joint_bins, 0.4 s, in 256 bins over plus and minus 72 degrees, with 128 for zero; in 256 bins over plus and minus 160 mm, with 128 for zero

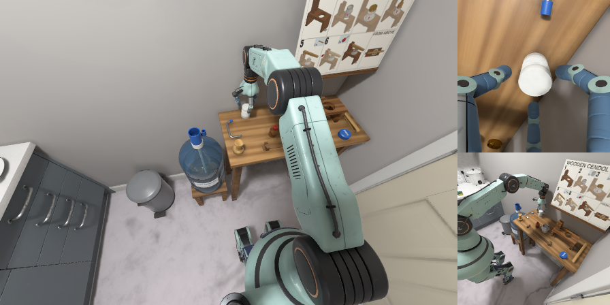R joints 3 55 49 0 68 0, 653 -30 80, -1 0 -100, 100 -4 -1, 66, tips 0 -41 147, 36 20 147, -35 20 147. Torso joints 253. Base. Camera 40 196 685, 50 -10 -86, -20 -98 0

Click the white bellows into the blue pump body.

128 129 129 128 126 128 118 128 128 128 128 128 128 128 128 128 128 128 128 128
